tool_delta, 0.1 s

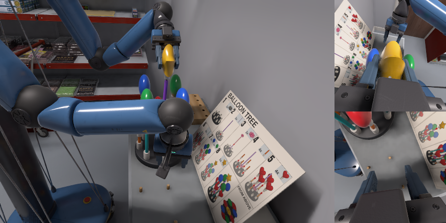R 39 443 437, 4 94 35, 100 0 -9, 58. L 16 225 653, 13 58 -81, -99 0 -16, 44. Base. Camera 622, 3 53 85, 100 -6 0

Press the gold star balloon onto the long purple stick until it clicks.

R501500500 L495500503500500500493 B500500500
